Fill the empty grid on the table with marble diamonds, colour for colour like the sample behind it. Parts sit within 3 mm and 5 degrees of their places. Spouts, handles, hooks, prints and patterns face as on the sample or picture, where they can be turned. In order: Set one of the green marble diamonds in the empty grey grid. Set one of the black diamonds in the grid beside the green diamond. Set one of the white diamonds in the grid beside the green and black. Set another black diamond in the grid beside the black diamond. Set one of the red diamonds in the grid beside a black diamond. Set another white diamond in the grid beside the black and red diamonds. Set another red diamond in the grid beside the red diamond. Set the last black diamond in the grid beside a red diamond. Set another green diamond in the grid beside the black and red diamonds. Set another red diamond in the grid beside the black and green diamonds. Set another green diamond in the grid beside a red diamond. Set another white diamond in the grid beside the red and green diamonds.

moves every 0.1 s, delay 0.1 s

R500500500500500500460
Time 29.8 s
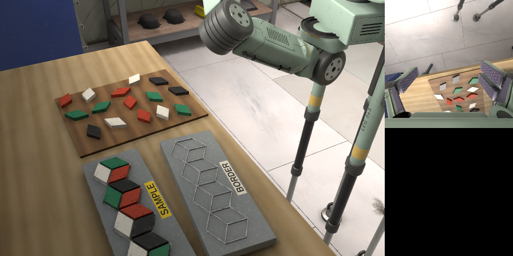C539 R522622533500600500523500403120e515587447

R497501499500501500460
R492503496500502500460
R483507492500503500460
R474510487500504500460
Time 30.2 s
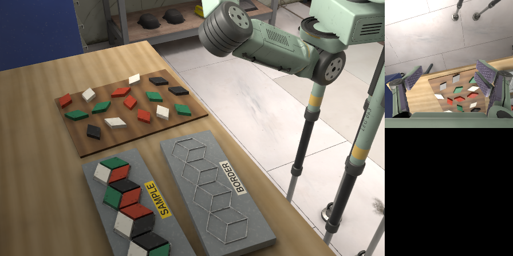C539 R520623532500600500521500402103e515588447

R465514483500506500460
R459517480500507500460e500521483
R456519478500507500500e507511481
R453521476500506501500e508510481
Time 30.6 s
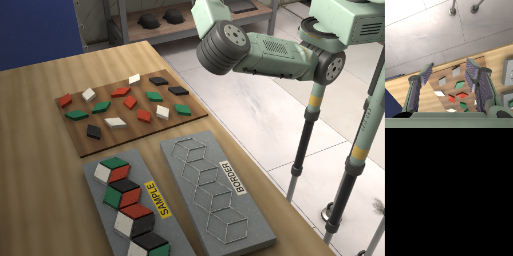C539 R505629525501600500513500401067e514596441

R453522477500506501500e509505484
R453524478500507501500e507505488
R454525478500507501500e503510491
R455527478500507501500
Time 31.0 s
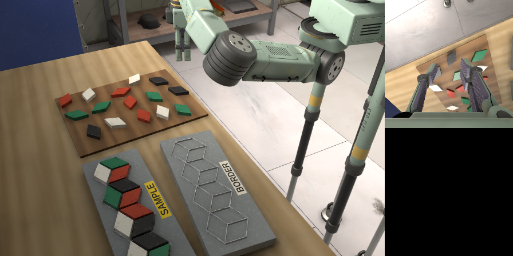C539 R486639516501600500504500400050e517599434

R459529480500507501500
R463532482500507501500
R469533486500506501500
R477532490500506501500
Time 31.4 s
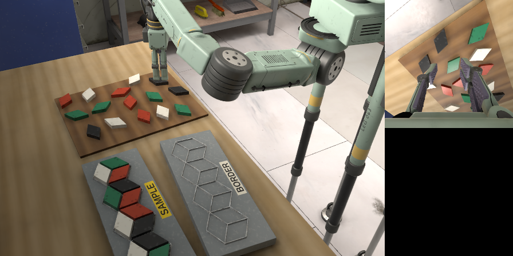C539 R470651508501600501494501400050e516608432

R486526494499505501500
R494518497500503501500
R498510500
hold
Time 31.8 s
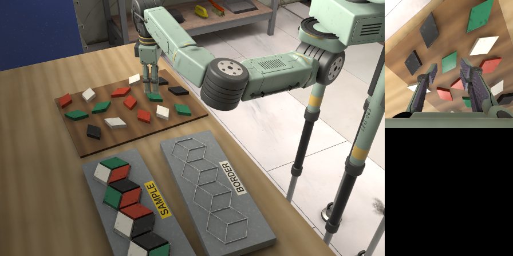C539 R465661505500600500488500401050e515614431

hold
R500500500
hold
R499503499
R498508499
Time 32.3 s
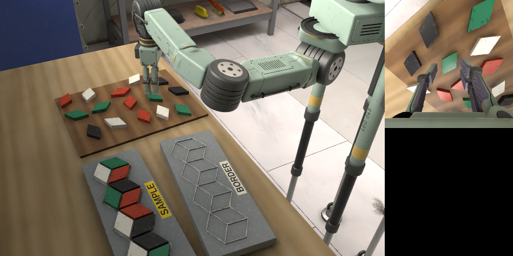C539 R465661505500600500488500401050e515615431

R498513499
R499515500
R500513500
R500509500
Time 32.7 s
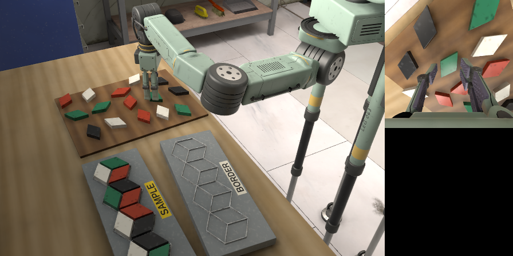C539 R464666505500600500488500401050e514617431

R500505500
hold
hold
R500500500500500500460
R500500500500500500460
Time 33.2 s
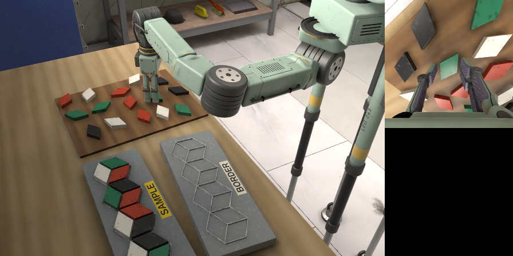C539 R464668505500600500488500401050e514618430

R500500500500500500460
R500500500500500500460
R500500500500500500462
hold
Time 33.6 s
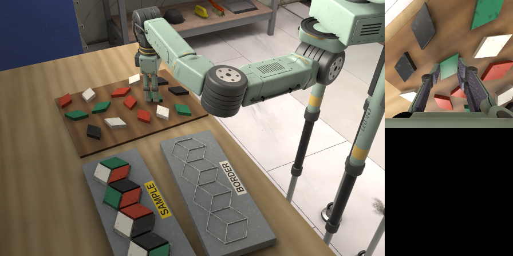C539 R464668505500600500488500401038e514618430

hold
hold
hold
hold
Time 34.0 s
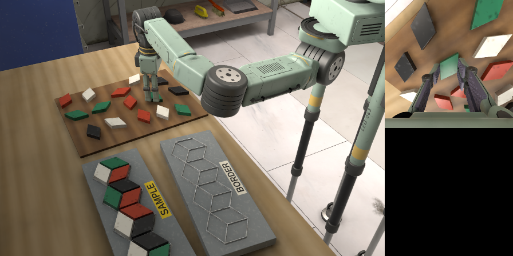C539 R464668505500600500488500401037e514618430

R500494500
R500487499
R502477495499498500500
R505470488499495500500
